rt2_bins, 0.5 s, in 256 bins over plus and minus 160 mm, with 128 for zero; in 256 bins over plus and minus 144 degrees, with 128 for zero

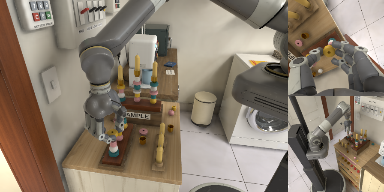R 401 497 139, -1 -2 -100, -8 100 -2, 36, tips 0 -52 176, 30 -4 167, 0 7 174, -30 -4 167. Base. Camera -44 728 564, 65 -59 -48, -66 -75 2

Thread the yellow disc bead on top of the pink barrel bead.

0 129 127 110 128 128 128 220 128 128 128 128 128 128 128 128 128 128 128 128 128 128 128
